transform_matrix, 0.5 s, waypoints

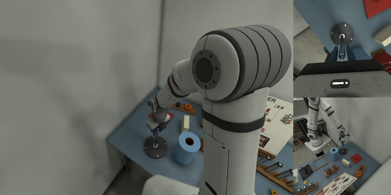R 372 229 196, 1 0 -100, 77 -64 0, 27. Base. Camera 1 174 829, 67 21 -71, 30 -95 0
matrix: 0.642 0.767 0.005 0.372 0.767 -0.642 0.002 0.229 0.005 0.003 -1.000 0.196; gripper: 0.027
base: 0.000 0.000 0.000

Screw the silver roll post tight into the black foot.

matrix: -0.278 0.961 0.002 0.372 0.960 0.278 0.005 0.230 0.004 0.003 -1.000 0.195
